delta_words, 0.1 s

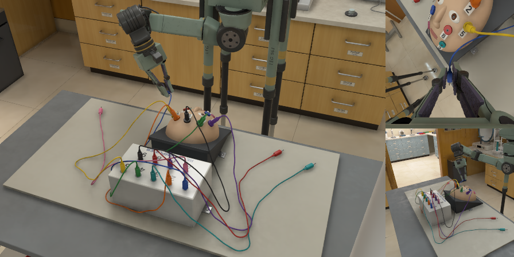R -96 747 1152, 39 91 -15, -81 26 -52, 11. Base. Camera 896, -1 62 79, 100 2 0

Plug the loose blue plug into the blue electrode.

R right 39 up 22 near 15 tipnear 11 ccw 17 tipright 4 close 11 B500500500
